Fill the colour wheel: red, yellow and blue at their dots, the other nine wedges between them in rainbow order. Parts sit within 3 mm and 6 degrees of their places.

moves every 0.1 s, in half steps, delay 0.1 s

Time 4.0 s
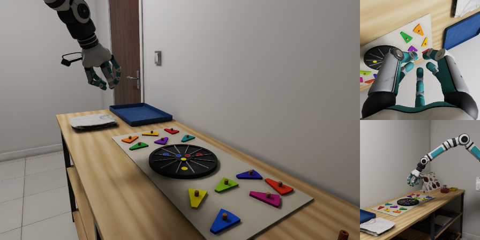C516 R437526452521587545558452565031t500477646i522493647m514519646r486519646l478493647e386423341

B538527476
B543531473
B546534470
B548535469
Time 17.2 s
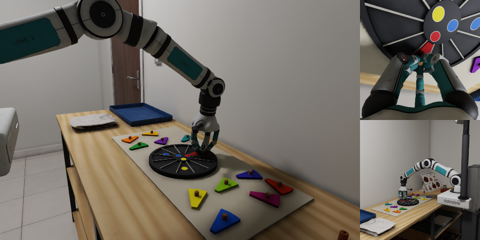C516 R525587446492599512487487598013t500487646i514496647m509512647r491512647l487496647e450479394

R496456489504500491500t500491500i507498500m504505500r496506500l492497500
R495450476510502482500i507498500m504506500r496506500l493497500
R492456463514504473500
R491464451516504467500
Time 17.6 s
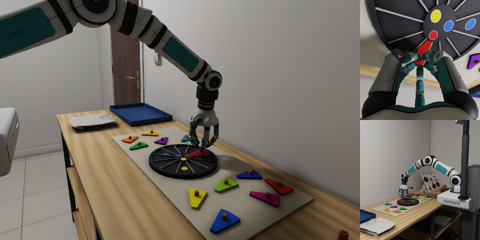C516 R524580443499599515487485598026t500478646i520494647m512517647r488517646l480493646e446469391

R487472440517504463500l499500500
R487478421513504462500
R484482406508504465500
R482486389498504471500
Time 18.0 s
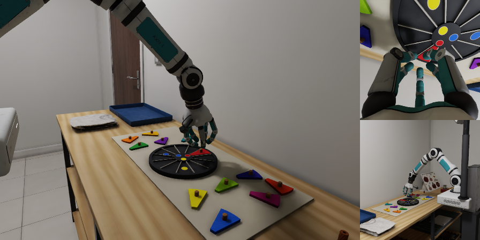C516 R523573431526593526484478596030t500476646i522493647m514519647r487518647l478493647e435451381

R481492377490502481500
R484498373483500494500
R485504378480500506500
R487510393477498519500
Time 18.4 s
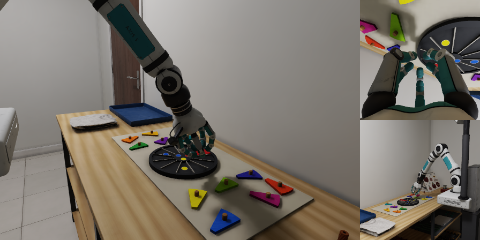C516 R519572405540590520483485597030t500476646i522493647m514519647r487519647l478493647e427442370

R490514408477498530500
R496518425479500536500
R497522442483500537500
R497526458488500534500
